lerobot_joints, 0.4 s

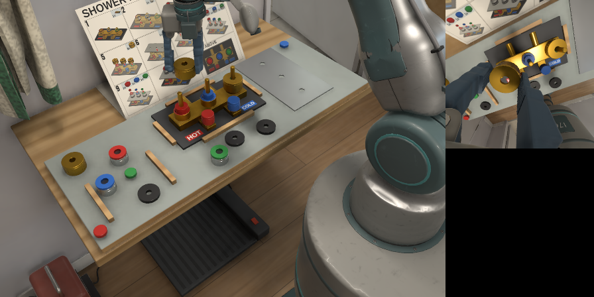R joints -6 31 103 0 47 -136, 567 60 181, -1 0 -100, -62 -79 0, 51. Torso joints 185. Camera -152 469 773, 57 -38 -73, -58 -81 -4
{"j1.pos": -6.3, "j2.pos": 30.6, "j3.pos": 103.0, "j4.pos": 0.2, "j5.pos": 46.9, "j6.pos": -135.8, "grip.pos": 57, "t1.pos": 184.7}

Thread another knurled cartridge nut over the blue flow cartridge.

{"j1.pos": -0.7, "j2.pos": 32.8, "j3.pos": 104.6, "j4.pos": -0.8, "j5.pos": 42.8, "j6.pos": -167.4, "grip.pos": 44, "t1.pos": 184.7}
